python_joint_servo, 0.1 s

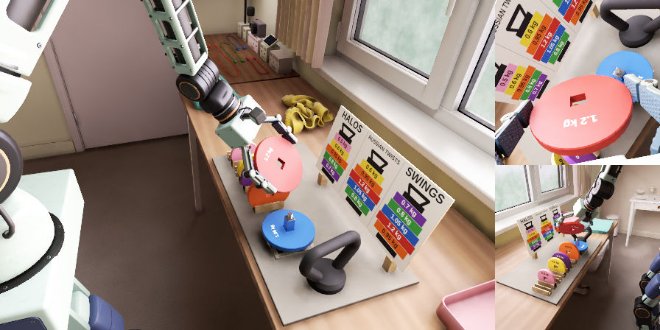R joints -41 39 0 119 -96 34 -4, 519 226 939, 64 -18 -75, -60 -73 -34, 134. Torso joints 427. Base. Camera 251 -375 1421, 23 77 -59, 96 -28 2
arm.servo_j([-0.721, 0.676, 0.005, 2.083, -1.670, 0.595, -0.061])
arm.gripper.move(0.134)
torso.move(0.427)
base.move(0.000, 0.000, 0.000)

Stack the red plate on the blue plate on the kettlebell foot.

arm.servo_j([-0.766, 0.713, -0.032, 2.155, -1.909, 0.696, 0.100])
arm.gripper.move(0.122)
